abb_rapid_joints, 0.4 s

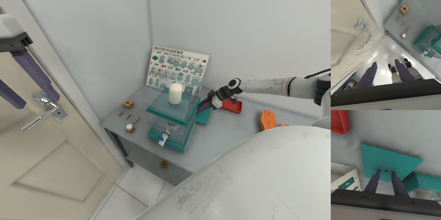R joints 59 81 -91 77 133 -39 -72, 478 -492 30, 46 37 -81, -63 77 -1, 40. L joints 114 21 -90 71 109 -105 -139, 507 112 373, 0 0 -100, -21 -98 0, 64. Torso joints 383. Base. Head -32 46. Camera 137 -42 573, 59 -37 -72, -53 -85 0
T_ROB_R: MoveAbsJ [59.3,81.5,-90.6,77.2,133.1,-38.7,-72.1], vmax, fine, tool0;
T_ROB_R: g_MoveTo 40.3;
T_ROB_L: MoveAbsJ [114.1,20.6,-90.2,71.5,109.3,-105.0,-138.6], vmax, fine, tool0;
T_ROB_L: g_MoveTo 64.4;
Set_torso [383.3];
Set_base [0.0,0.0,0.0];
Set_head [-32.3,46.2];

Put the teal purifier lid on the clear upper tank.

T_ROB_R: MoveAbsJ [54.1,88.8,-90.6,79.8,141.4,-38.9,-82.7], vmax, fine, tool0;
T_ROB_L: MoveAbsJ [114.1,20.4,-90.2,71.4,109.3,-105.0,-138.6], vmax, fine, tool0;
Set_head [-32.1,46.3];
